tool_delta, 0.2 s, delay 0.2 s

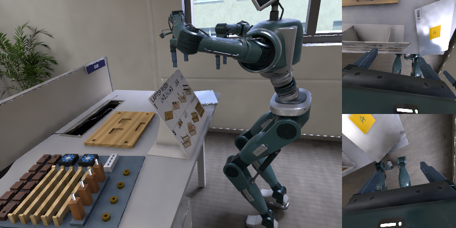R 276 396 1478, 0 100 0, 49 0 87, 110. L 24 295 1226, 0 100 0, 49 0 87, 110. Base. Camera 605, -4 43 90, 100 9 0

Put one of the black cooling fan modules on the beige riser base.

R500500500 L500500500500500500500 B462562437
